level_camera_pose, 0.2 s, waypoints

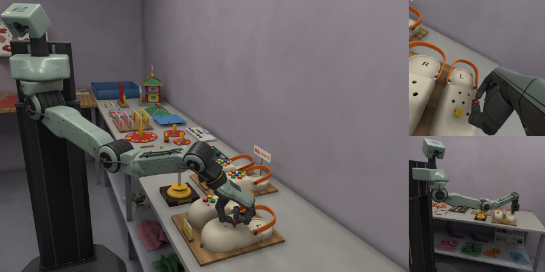R 120 574 835, 0 100 0, 100 0 2, 5, tips 22 37 129, 25 69 131, 8 53 82, -13 50 73. Base. Camera 667, 1 33 95, 100 -4 0
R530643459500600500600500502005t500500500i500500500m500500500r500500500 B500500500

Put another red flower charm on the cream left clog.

R530643459496600499600504501000t501504499i500497499
